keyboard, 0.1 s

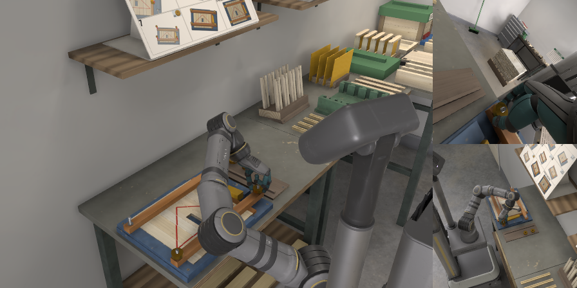R 114 746 953, 1 100 1, 92 -1 -40, 14, tips 11 21 105, 14 58 106, 5 37 53. Base. Camera 807, 0 53 85, 100 1 0

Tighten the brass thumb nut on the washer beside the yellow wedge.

> r6 thumb -1 -1 0 index -1 1 0
